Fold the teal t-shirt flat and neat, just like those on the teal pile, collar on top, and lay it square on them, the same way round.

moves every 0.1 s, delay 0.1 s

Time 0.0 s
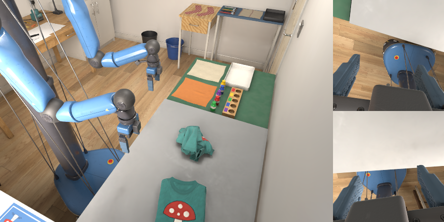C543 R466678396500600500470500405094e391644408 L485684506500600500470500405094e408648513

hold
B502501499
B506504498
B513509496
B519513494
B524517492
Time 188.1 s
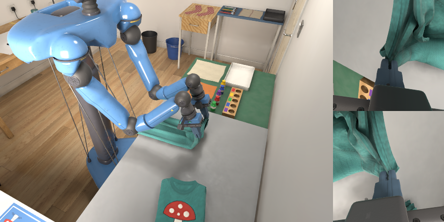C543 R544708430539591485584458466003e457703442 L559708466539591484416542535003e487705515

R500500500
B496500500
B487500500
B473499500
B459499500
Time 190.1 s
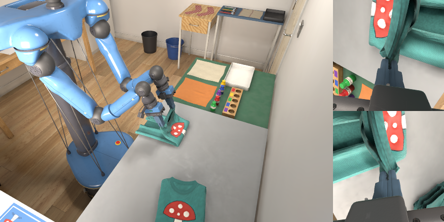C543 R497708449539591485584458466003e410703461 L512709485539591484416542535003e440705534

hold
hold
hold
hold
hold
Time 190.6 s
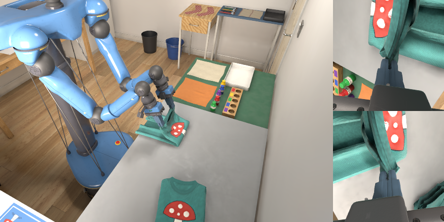C543 R497708449539591485584458466003e410703461 L512709485539591484416542535003e439705534

hold
hold
hold
hold
hold
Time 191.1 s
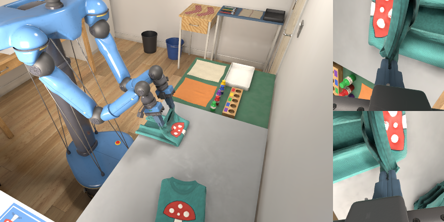C543 R497708449539591485584458466003e410703461 L511708485539591484416542535003e440705534

R497502502499500498500 L497502501499500498500
R493505503498500495500 L493504503498500495500
R489507505497500493500 L489507505497500493500
R487508506496500491500 L486509506496499491500
R486510506496500490500 L486510506496499490500
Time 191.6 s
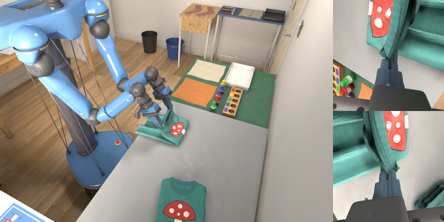C543 R494711451546587482581450468003e404706462 L508711486546587481420550533003e434708537

R486511506496500490500 L486510506496500490500
R486511505496500491500 L487510506496500491500
R486511506496500491500 L487511506496500491500
R487511506496500491500 L486511506496500491500
R487511505496500491500 L486511506497500491500
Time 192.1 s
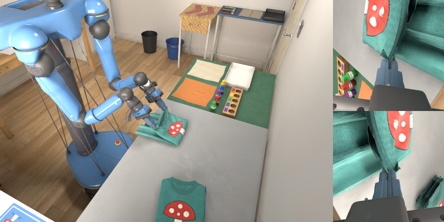C543 R486717454561575476570434472003e384714464 L500717490561575475430566528003e417715550

R486512505496500492500 L486511505497500492500
R486512506497500492500 L487512505497500492500
R487512506497500492500 L487512506496500492500
R486512506497500492500 L486512506496500492500
R486511506497500492500 L486511506497500492500
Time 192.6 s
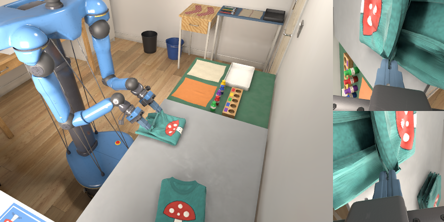C543 R478724457572563471559423477003e364716463 L493724493572563471441578523003e403716564

R486510506497500492500 L486510506497500492500
R489508504497500494500 L488509505497500494500
R492506503498500496500 L492506503498500496500
R496504502499500498500 L496503502
R499502500500500499500 L499501500500500499500
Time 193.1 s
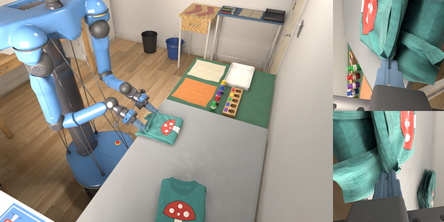C543 R472728460579553469550415480003e351715460 L486728495578553468450585520003e394714576

hold
hold
hold
R500499500
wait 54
R498500500499500498500 L499501501499500498500
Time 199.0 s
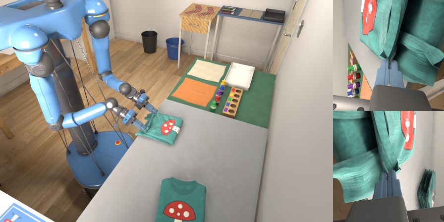C543 R472728460579553469549415480003e350715460 L486728495579553468451585520003e394714577

R496501501498500496500 L497502502498500496500
R494503502497501494500 L495503503498500494500
R493504502497501492500 L494503503497500492500
R493503502497500491500 L493503503497500492500
R492503503497500492500 L493503502497500492500
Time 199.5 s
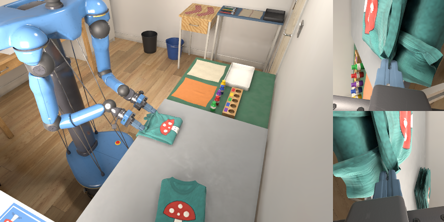C543 R470730460583545466541411483003e345714458 L485730496583545467459589517003e392713582

R494502503497500494500 L494503501497500493500
R496502502498499495500 L496501501498500495500
L498501501499500498500
R499500500
hold
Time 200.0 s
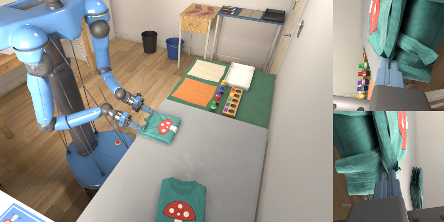C543 R467731461587534465532406487003e340713455 L482731497587534465468594513003e391712586

hold
hold
R501498500500500500510 L501497500500500500510
R501496499500501500517 L502495500500500500517
R501495499 L502495499
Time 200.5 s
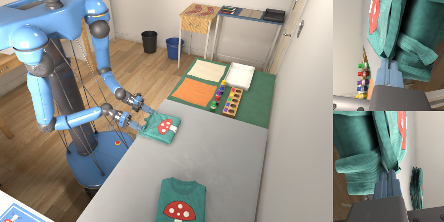C543 R467731461587534466532406487003e341713455 L482730497587534465468594513003e391712586

R502495499500500500527 L501495499500500500527
R502495499 L501495499
R501495499 L501495500
L501497500
R500499500
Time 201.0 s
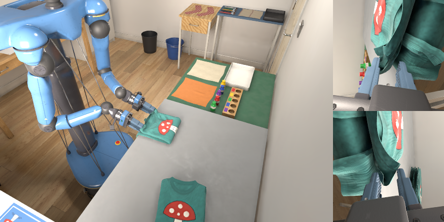C543 R468728461587535465532406487030e341713456 L483728496587535465468594513030e391712585

hold
hold
hold
hold
L499500500
hold
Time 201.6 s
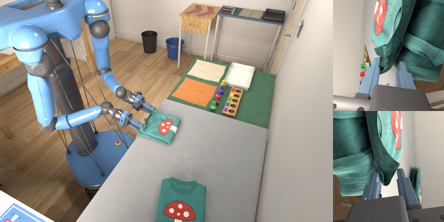C543 R468728461587534465532406487030e341714456 L483728496587535465468594513030e391712585

hold
hold
hold
R497498501499500499503 L497499502499500498503
R494497503498500497510 L494497503499500497510
R490496505498500495500 L490496504498500496500
